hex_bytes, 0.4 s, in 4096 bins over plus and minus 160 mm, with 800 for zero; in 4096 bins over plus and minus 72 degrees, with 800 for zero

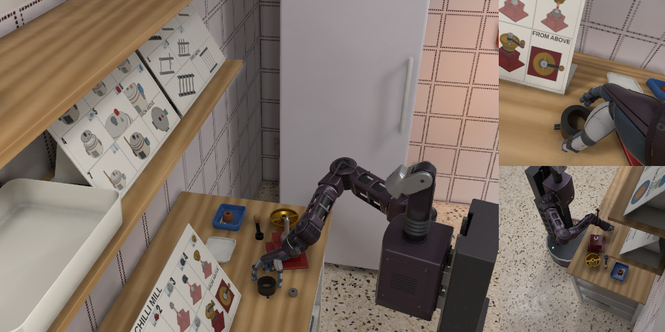R 24 1246 1307, -19 88 -43, -91 1 41, 69, tips 12 -2 105, 20 80 105, 6 80 105, -8 34 56, -18 33 50. Base. Camera 1281, -1 53 85, 100 3 0

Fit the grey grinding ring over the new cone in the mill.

7DC7FF84D8008008002888018198008007DF8007FA7DF800800800800800800800800800800
